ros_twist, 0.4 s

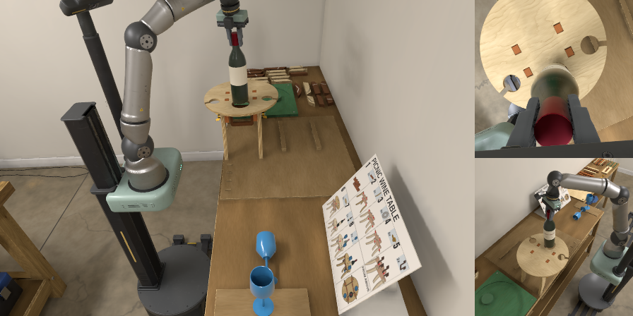R 412 332 526, 6 16 -98, 94 -35 0, 29. Base. Camera 501 -913 929, -8 78 -62, 100 4 -8

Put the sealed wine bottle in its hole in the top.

twist: {linear: {x: -0.001, y: -0.002, z: -0.022}, angular: {x: -0.03, y: 0.00, z: 0.00}}
gripper: {position: 0.000}
cmd_vel: {linear: {x: 0.000, y: 0.000}, angular: {z: 0.000}}
